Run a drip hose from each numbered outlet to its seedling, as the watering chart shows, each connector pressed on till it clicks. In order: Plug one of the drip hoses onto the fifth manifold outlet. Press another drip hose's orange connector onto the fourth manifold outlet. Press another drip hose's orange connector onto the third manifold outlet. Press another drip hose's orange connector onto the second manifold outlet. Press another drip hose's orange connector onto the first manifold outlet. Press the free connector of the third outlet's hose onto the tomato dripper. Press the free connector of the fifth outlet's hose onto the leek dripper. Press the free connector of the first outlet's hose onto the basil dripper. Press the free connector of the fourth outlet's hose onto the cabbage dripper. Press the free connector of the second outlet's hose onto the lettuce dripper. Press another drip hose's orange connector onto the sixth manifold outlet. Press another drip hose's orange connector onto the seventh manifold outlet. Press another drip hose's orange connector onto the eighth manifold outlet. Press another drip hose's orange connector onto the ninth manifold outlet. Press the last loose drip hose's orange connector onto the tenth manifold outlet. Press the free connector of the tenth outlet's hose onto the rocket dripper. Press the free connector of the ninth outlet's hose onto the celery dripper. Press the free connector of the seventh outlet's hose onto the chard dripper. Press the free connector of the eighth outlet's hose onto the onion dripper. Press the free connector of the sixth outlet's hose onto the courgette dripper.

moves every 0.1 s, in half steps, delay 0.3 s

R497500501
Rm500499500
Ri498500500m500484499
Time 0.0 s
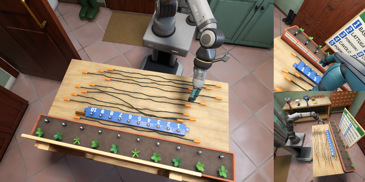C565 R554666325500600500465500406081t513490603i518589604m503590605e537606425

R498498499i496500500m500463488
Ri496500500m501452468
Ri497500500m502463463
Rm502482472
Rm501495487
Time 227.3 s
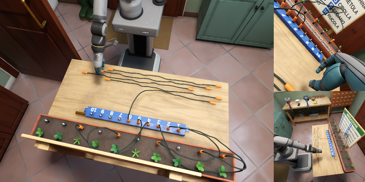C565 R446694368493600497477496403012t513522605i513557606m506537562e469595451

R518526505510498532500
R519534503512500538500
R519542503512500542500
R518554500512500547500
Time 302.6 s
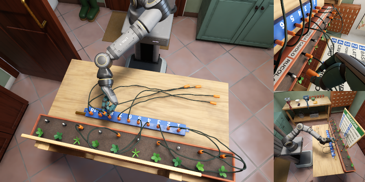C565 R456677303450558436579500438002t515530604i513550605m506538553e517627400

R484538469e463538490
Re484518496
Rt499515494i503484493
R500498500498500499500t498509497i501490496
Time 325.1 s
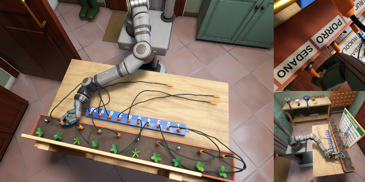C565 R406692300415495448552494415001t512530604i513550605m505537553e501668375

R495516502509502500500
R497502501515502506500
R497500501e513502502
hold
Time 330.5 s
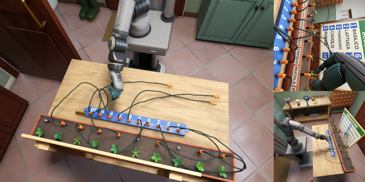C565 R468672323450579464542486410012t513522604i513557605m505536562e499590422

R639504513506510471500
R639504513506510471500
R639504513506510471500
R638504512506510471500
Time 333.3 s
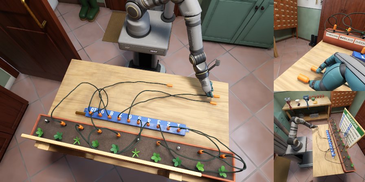C565 R591713341556582490483500401012t513522604i513557605m505536562e539614410

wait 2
R513508496
R528518494
R532528494
R528532494
R517532497
R510530498
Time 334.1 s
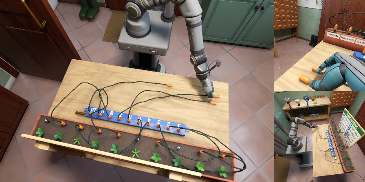C565 R593714340556582490483500401012t513522604i513557605m505536562e540616410

R503520499
hold
hold
hold
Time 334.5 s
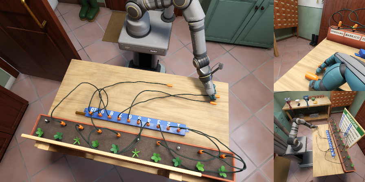C565 R597720339556582490483500401012t513522604i513557605m505536562e544621410

Ri500499500
Re485498481
Rt499500500e473496466
Re463496454
Rt498500500e460498450
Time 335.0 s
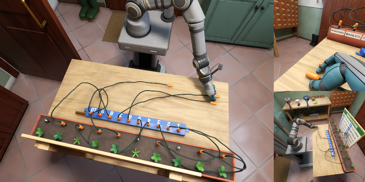C565 R597721339557582490483500401012t513522604i513557605m505536562e544622409

Rt499502500i500497500e460502450
Rt499504500i500495500
R498500499i500495500
Rt499505500i500494500
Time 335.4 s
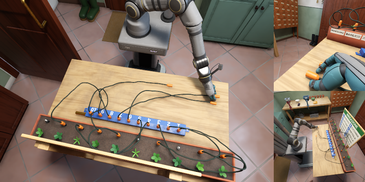C565 R597721339557582490483500401012t513522604i513557605m505536562e539621403

Rt499505500i500494500
Rt499505500i500494500
R497498501t499502500i500497500
R497476501t500508497i502490496m500500499
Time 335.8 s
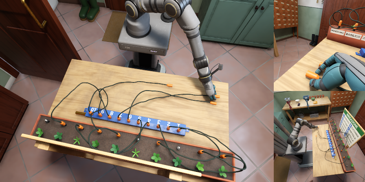C565 R597721339556582490483500401007t514525605i513552606m505536562e535621399

R494448504501500503500t501516494i503483493m500500497
R464434509503500513500i503483493
R428442517504498527500t501510497i502491497m500500497
R396458523505498539500t501512496i502489496m500500497e481434560
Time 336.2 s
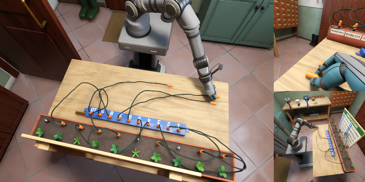C565 R597720339556582490483500401004t513527605i513550606m505536562e535621399

R381472527507498544500t501514495i502487494e481442560
R374478527508500547500t502516494i503484493m500500497e474450550
R372478527508500549500t502518493i503482492
R372472522508500549500t502520492i503480491m500500497
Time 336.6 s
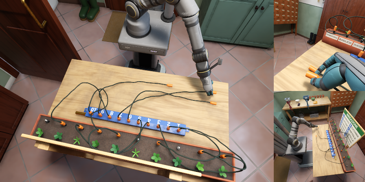C565 R587710342546589492484499401003t513527604i514549606m505537559e532610408

R374466518510500550500i499479490
R374460514510500550500t505519493m500500498
R375454512509498552500t508519492i500479490m500501498
R376450510509498552500
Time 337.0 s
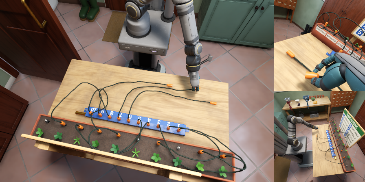C565 R565706346520598495484498401001t511529604i520548605m505537556e526601415

R376450509508498551500
R377450504508500549500i503480491
R377450500508500549500
R376452493508500549500t500520492
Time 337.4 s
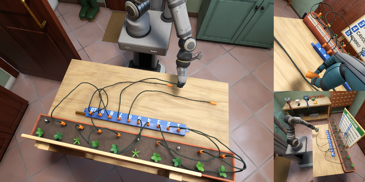C565 R544699348491600500485499401002t514528604i514548605m505538553e516595418

R376452488509500552500
R375454481508500551500t498519493
R377454477508500551500
R378456476508500549500
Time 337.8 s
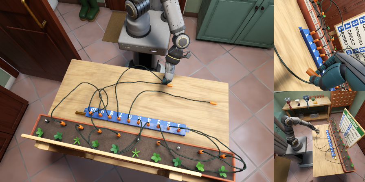C565 R522690349464593504486499401002t518529604i513549605m505538553e509592421

R379456474507500548500
R374460474507498544500
R371464475505494539500
R365472474503492529500t498519492
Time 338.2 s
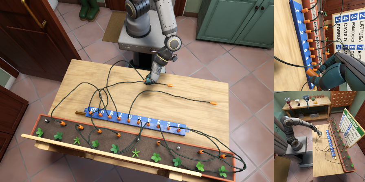C565 R500682345438578508487500401002t517529604i513549605m505538553e506591421

R364478475502488519500
R362484475501486512500
R362488476500484504500
R361490474499482502500e480502492
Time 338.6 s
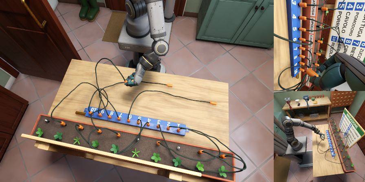C565 R478675341421561508489500401002t517529604i513549605m505538553e504591420

R360490475498482499500t497519492i504479490
R361490474500482500500
R362492476500482500500
R362492476500482500500
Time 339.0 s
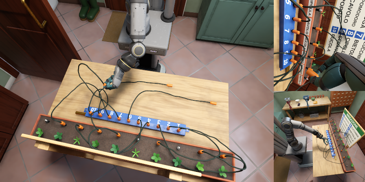C565 R454673336418557502498500400002t516529604i513549605m505538553e499591419

R362494476500482500500
R362494475501482498500
R365496469499484497500t503520492
R372502459499486497500
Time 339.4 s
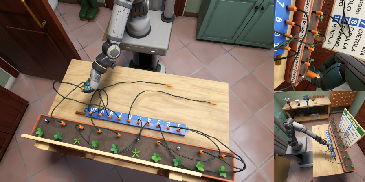C565 R430671331418557493509500400002t512528604i514549605m505538553e494593414

R382508449496488498500
R398516436495492497500
R410522425492494498500t505520492
R426528417492496498500
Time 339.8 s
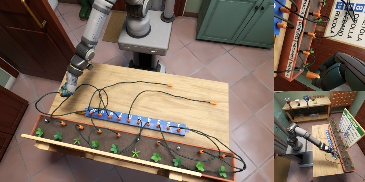C565 R407670326419557486518501402002t511528604i514549605m505538553e479598409

R436534415492498498500
R451548430
R467560450
R483550471496500498500t505520492
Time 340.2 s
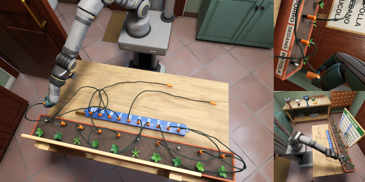C565 R392673316420558482521499402002t511528604i514549605m505538553e462609404

hold
R501508494t505518494i503482492
Rt504511497i501488496
Rt503509498i501491497
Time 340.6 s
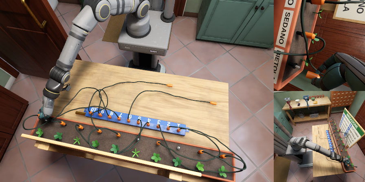C565 R384683305421558481522497402002t512528604i514549605m505538553e455622397

hold
hold
hold
hold
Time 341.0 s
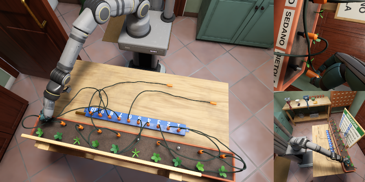C565 R384684304421558480522496402003t514527604i513549605m505538553e455624397

hold
hold
hold
hold
hold
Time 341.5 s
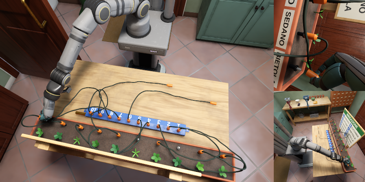C565 R384684304421558480522496402003t515527605i513549605m505538553e455624397

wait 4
R503506499500500509500
R504512497503500517500
R505514498503500524500
R504514497503500524500t500510497
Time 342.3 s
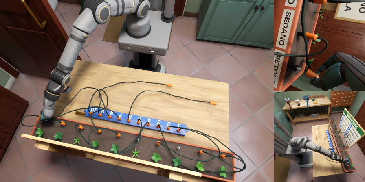C565 R384684304421558480522496402003t515527605i513549605m505538553e455624397

R503514499502500519500
R500516500
R500518500
R499518502
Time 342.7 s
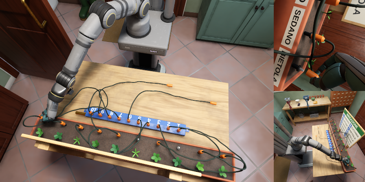C565 R384686303414548481522500403003t515527605i513549605m505538553e461624391

R500512500t500510497i502489496
R500506500
hold
hold
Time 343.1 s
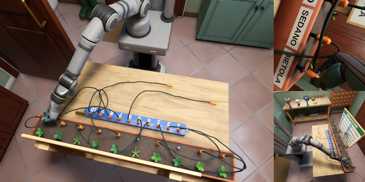C565 R384689303413545481522501402003t514527605i513549605m505538553e463626389

hold
R498512504494502499500t501514495i503485494
R499522506488502496500t501515495i503484494
R498532508487500495500t501517494i503482493
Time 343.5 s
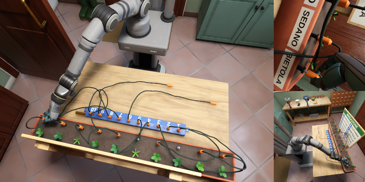C565 R384690303413545481522501402003t513527605i513549605m505538553e463627388

R497536510487500495500t502520492i502479490
R496534507t504522491i503475488
Rt506524489i502472485
R495514502509502500500t508526488i504469483
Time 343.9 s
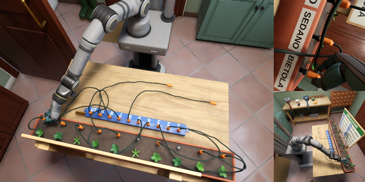C565 R385692304413545478522494403002t510529604i516550606m505538553e463627388

R496504500517502502500t510529486i507467481
R496502500
Rt511529485i507466480
R494504504505500498500
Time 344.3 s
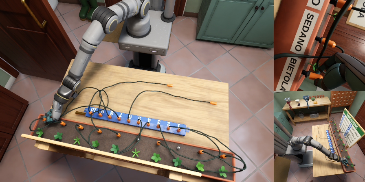C565 R385693303413544477522492403000t505531603i513550606m505538553e462629388

hold
hold
hold
R494500504502500492500i507466481
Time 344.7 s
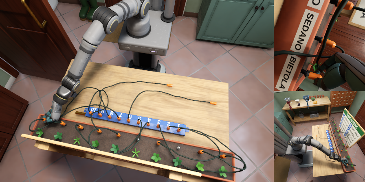C565 R385692303413545479522497402000t507531603i513550606m505538553e463628388

R494496504502500483500t508521491i505475488m500500502
R492492503501500476500t506505498i501492496m500500504
R492488503501500476500t506493501i500505499m500498507
R494486504506500485500t506491501i500507499m500499507
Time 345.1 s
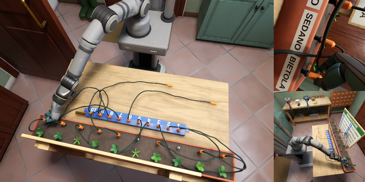C565 R385692303414547479522497403000t507531603i513550606m505538553e462628388

R497486501510500494500t505492501i500508500
hold
R501494498506500501500t500499500i500501500m500500502
hold
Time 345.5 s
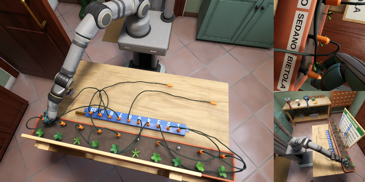C565 R384691304421558480522497402008t513524604i513554605m506536560e456627393

Rt499501500
hold
Rt499503500i499499500
R498500499498498499500t500505500i500497500
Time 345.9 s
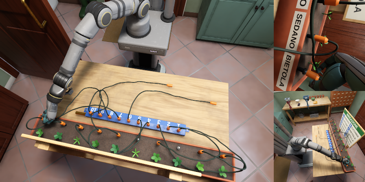C565 R384690304420558483522500402012t513522604i513557605m506536562e456626394

Ri500496500
R496500500t500504500i500496500
Rt500504500i500496500
Rt500504500i500496500
Rt500504500i501496500
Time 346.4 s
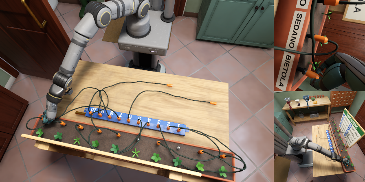C565 R384690303421558482522499403007t513526604i513554605m506536563e455627394

R502502501496500498500t500505498i501494498
R502504501492500498500t502517493i503483493m500500498
R502510505486500497500t503528486i505473486m500500497
R501516507484500496500t505530484i506472484
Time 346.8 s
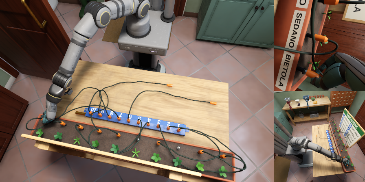C565 R384690303421558481522499403003t513528605i513552606m506536563e455627394

R500526509484500496500i506471484m500500497
R498532508487500495500m500500497
R497532505
Rt508527486m500500497
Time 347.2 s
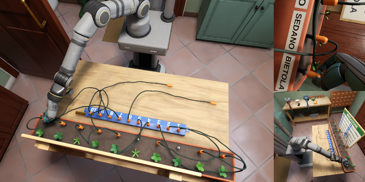C565 R384691304422557476523491403000t511531603i513551605m506536560e454627395

R498518499510500498500t507527486
R499502497515500501500
R499502497515500501500m500500498
R499502497
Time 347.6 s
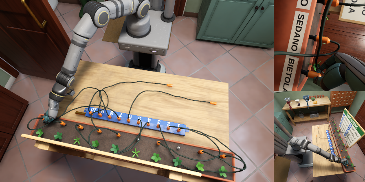C565 R384693304422557473523485404000t509533603i513552605m506537557e453628396

hold
Rm500501498
hold
Rt504522490i504477489
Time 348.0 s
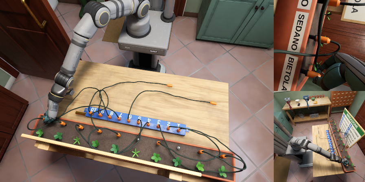C565 R384692304422558477523492403000t510532603i513552605m506537555e454627395

Rt501508497i501492497m500499501
R500504500t500499500i500501500m500499501
Rt500499500i499501500
Rt500498500i500501500
Rt501498500i500502500
Rt501496500i500504500
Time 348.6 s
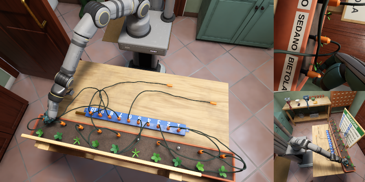C565 R384692304422558477523492403002t510530603i513553605m506537554e454627395

hold
Rt501496500i500501500m500500502
Rt501496501m500500505
Rt502497501
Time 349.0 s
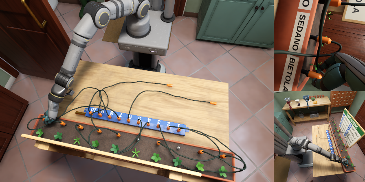C565 R384693304422558477523492403006t510527603i513556605m506537554e454628395

Rm499500505
Rt501499500m499500502
R502498501m500500502
R505496503m500500502
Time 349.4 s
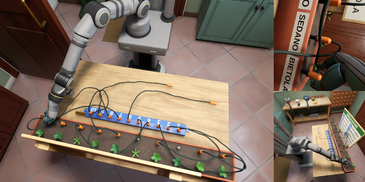C565 R384693304422558477523492403011t512523604i513557605m506536558e454628395

R526480507
R547464513m500500502
R565442518
R572430521
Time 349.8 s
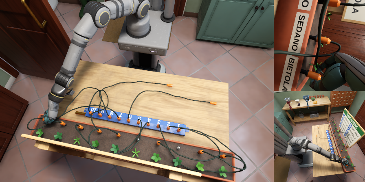C565 R384692304422558477523492403011t512523604i513557605m505536561e454627395

R572412521
R568406521
R546428515
R523462507
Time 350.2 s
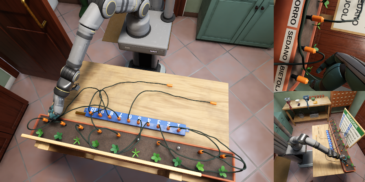C565 R395683307422558477523492403011t512522604i513557605m505536562e462616396

R506488501
hold
hold
B500501500
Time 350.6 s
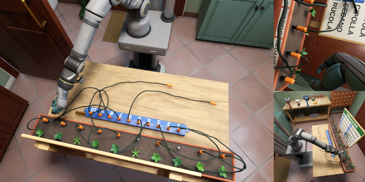C565 R403672309422558477523492403011t512522604i513557605m505536562e471606401

B498507500
B493518500
B488532500
B484544500
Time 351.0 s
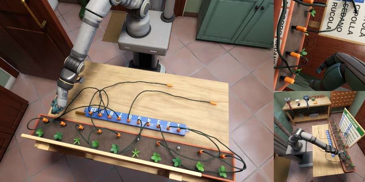C565 R403672309422558477523492403011t512522604i513557605m505536562e471606401

B481552500
B479557500
B479558500
B480556500
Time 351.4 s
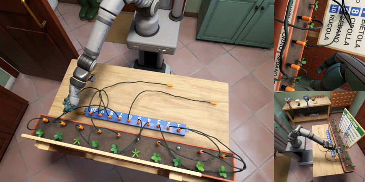C565 R418672311422558477523492403011t512522604i513557605m505536562e484606403

B482551500
B484543500
B488531500
B493518500
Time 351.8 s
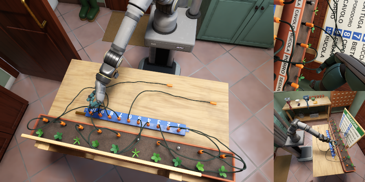C565 R444672315422558477523492403011t512522604i513557605m505536562e510606406

hold
hold
hold
hold
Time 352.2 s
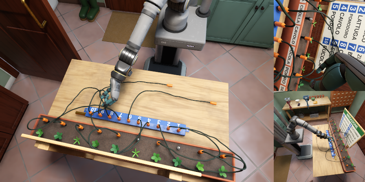C565 R457671317422558477523492403011t512522604i513557605m505536562e524606408

hold
hold
hold
R525500508501502485500
